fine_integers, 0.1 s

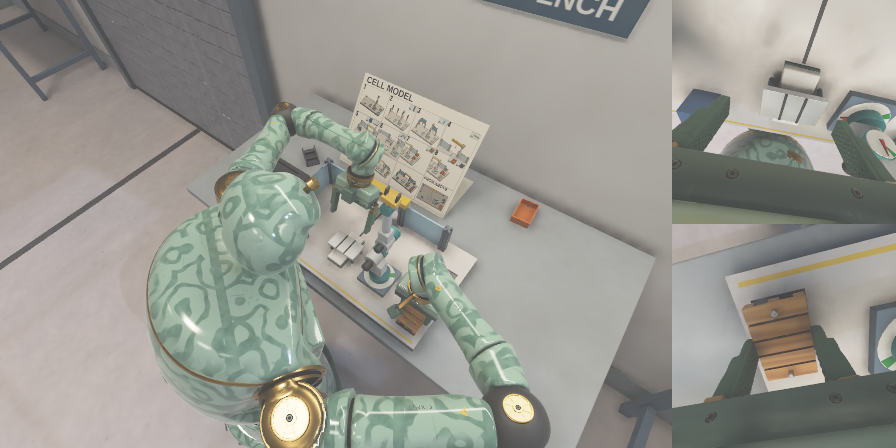R 420 -75 32, -1 -1 -100, -50 87 0, 55. L 359 212 98, -29 -17 -94, 50 -87 0, 108. Base. Camera 173 -344 909, 14 56 -82, 94 -34 -7
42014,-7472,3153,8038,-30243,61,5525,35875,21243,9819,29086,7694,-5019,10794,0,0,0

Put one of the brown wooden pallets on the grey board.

41986,-7335,2794,8020,-30242,62,4419,35873,21234,9817,29082,7696,-5025,10794,-6,17,-2
